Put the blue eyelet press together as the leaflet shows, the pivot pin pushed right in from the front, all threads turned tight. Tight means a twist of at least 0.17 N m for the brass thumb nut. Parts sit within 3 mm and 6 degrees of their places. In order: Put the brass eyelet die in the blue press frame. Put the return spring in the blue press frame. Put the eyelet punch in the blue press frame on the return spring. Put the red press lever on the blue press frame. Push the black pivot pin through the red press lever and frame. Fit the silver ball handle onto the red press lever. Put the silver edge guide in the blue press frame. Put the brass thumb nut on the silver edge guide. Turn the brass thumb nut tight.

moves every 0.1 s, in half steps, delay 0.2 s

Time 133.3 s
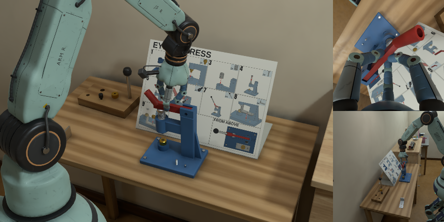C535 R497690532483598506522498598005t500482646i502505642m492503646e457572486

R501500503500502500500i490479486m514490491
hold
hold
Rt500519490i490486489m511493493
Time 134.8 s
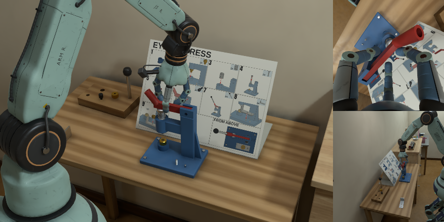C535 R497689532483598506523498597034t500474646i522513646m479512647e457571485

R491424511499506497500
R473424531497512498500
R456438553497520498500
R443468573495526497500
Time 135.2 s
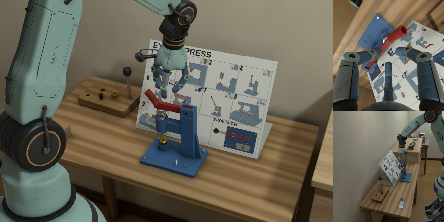C535 R495675535485599506527498596034t500475646i522513646m478512647e450567481

R434498580495528497500
R429514584495528497500
R429524581495528497500
R430532580498524496500
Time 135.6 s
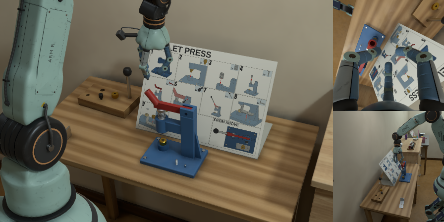C535 R481672552489599504546501589034t500475646i522513646m478512647e445568486

R431536578499520497500
R428542574498518496500
R430548571498516496500
R429552568499514497500
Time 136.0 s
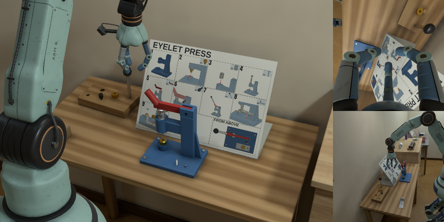C535 R466679568493600502560503580034t500475646i522513646m478512647e443573497

R431554565499510497500
R432556563500508496500
R432560563500508496500
R433560561501508498500
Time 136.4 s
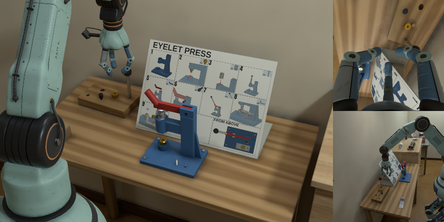C535 R451691583496600501567502575034t500475646i522513646m478512647e439582510

R437562559501508498500
R450568548499506497500
R466572531501504498500
R481562517
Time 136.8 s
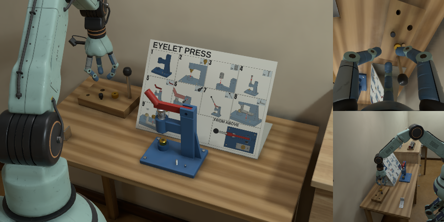C535 R438705595499600500571501571034t500475646i522513646m478512647e433594522

R493544505
R499522502
R500508500500500500500
hold
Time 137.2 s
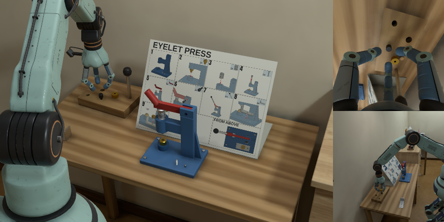C535 R435715597499600500571501570034t500475646i522513646m478512647e432600527

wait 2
R503500499 B500501500
R505500498 B500502500
R507500499 B500504500
R508500498 B500505500
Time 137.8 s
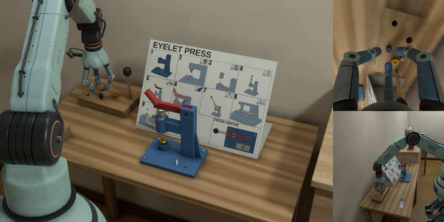C535 R435715597499600500571501570034t500475646i522513646m478512647e432600527

R512500495 B500506500
R516500495 B499508500
R519500495 B499509500
R519500495 B499510500
